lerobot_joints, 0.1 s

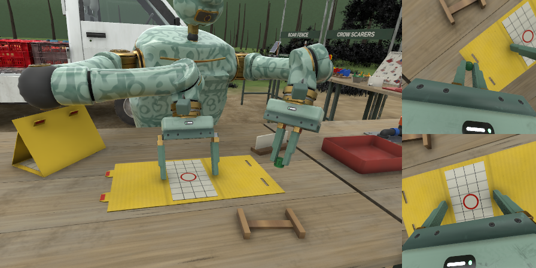R joints 108 47 -85 124 -154 116 53, 558 -199 17, 40 -11 -91, -28 -96 -1, 105. L joints 114 12 -84 73 -113 89 -32, 654 -27 59, 15 -35 -93, -92 -40 0, 16. Torso joints 121. Base. Camera 984 -427 294, -80 48 -36, 49 87 5
{"right_j1.pos": 108.0, "right_j2.pos": 46.8, "right_j3.pos": -84.5, "right_j4.pos": 124.2, "right_j5.pos": -153.5, "right_j6.pos": 116.3, "right_j7.pos": 53.2, "right_grip.pos": 96, "left_j1.pos": 113.9, "left_j2.pos": 12.5, "left_j3.pos": -83.9, "left_j4.pos": 73.1, "left_j5.pos": -113.2, "left_j6.pos": 89.5, "left_j7.pos": -31.9, "left_grip.pos": 14, "t1.pos": 121.1, "forward.pos": 0.0, "left.pos": 0.0, "turn_left.pos": 0.0}

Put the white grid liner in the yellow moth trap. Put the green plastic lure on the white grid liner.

{"right_j1.pos": 110.3, "right_j2.pos": 47.3, "right_j3.pos": -83.5, "right_j4.pos": 124.1, "right_j5.pos": -150.5, "right_j6.pos": 117.0, "right_j7.pos": 49.5, "right_grip.pos": 96, "left_j1.pos": 114.0, "left_j2.pos": 12.6, "left_j3.pos": -83.9, "left_j4.pos": 73.3, "left_j5.pos": -113.2, "left_j6.pos": 89.5, "left_j7.pos": -31.8, "left_grip.pos": 13, "t1.pos": 121.0, "forward.pos": 0.0, "left.pos": 0.0, "turn_left.pos": 0.0}
